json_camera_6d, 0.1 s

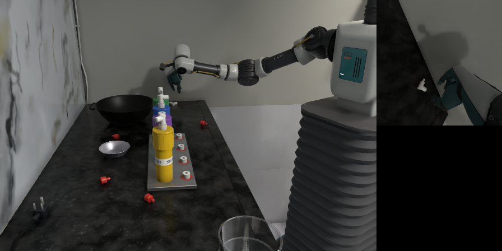R -61 -181 1573, 20 85 49, -56 -31 77, 18, tips 15 23 124, 15 70 125, 7 43 74, -10 40 66, -21 39 60. Base. Camera 503, 0 -93 -37
{"arm": {"position": [-0.061, -0.181, 1.573], "rotation": [-0.802, 0.430, -0.416, -0.563, -0.308, 0.767], "gripper": 0.018, "thumb": [0.015, 0.023, 0.124], "index": [0.015, 0.070, 0.125], "middle": [0.007, 0.043, 0.074], "ring": [-0.010, 0.040, 0.066], "little": [-0.021, 0.039, 0.060]}, "base": [0.000, 0.000, 0.000]}

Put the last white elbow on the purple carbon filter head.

{"arm": {"position": [-0.062, -0.173, 1.578], "rotation": [-0.766, 0.449, -0.460, -0.613, -0.293, 0.734], "gripper": 0.019, "thumb": [0.015, 0.023, 0.125], "index": [0.015, 0.070, 0.125], "middle": [0.007, 0.043, 0.074], "ring": [-0.010, 0.040, 0.065], "little": [-0.021, 0.039, 0.059]}, "base": [0.000, 0.000, 0.000]}
